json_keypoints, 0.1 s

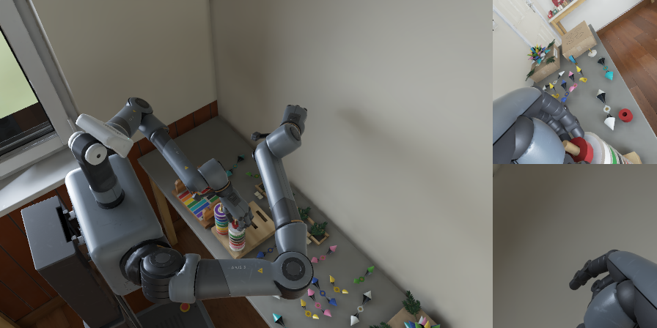R 630 78 517, 33 30 -90, 65 62 44, 48, tips 17 2 124, 27 90 125, 6 44 75, -13 40 66. L 392 22 198, 0 0 -100, -40 92 0, 26, tips 17 -26 123, 25 -68 124, 6 -68 124, -14 -63 121. Camera 68 -662 1479, 29 55 -78, 88 -48 -1
{"right": {"points": [590.5, 42.2, 625.1, 608.1, 56.5, 502.4, 652.1, 98.8, 532.6], "thumb": [16.5, 2.4, 123.6], "index": [27.5, 89.8, 125.3], "middle": [5.6, 44.0, 74.7], "ring": [-13.1, 40.5, 66.4]}, "left": {"points": [392.2, 21.9, 318.3, 383.4, 43.1, 198.3, 401.5, 1.2, 198.3], "thumb": [17.0, -25.7, 123.0], "index": [25.4, -67.7, 124.4], "middle": [5.6, -67.9, 124.5], "ring": [-14.0, -63.2, 120.9]}}

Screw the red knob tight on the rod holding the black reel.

{"right": {"points": [590.4, 42.2, 625.1, 608.2, 56.6, 502.5, 652.0, 98.7, 532.5], "thumb": [16.6, 2.5, 123.6], "index": [27.7, 90.5, 125.2], "middle": [5.6, 44.0, 74.8], "ring": [-13.3, 40.4, 66.5]}, "left": {"points": [392.3, 22.0, 318.3, 386.6, 36.0, 198.3, 398.4, 8.5, 198.2], "thumb": [19.4, -48.5, 116.2], "index": [24.4, -55.4, 121.0], "middle": [5.6, -59.7, 122.3], "ring": [-14.3, -62.6, 120.9]}}
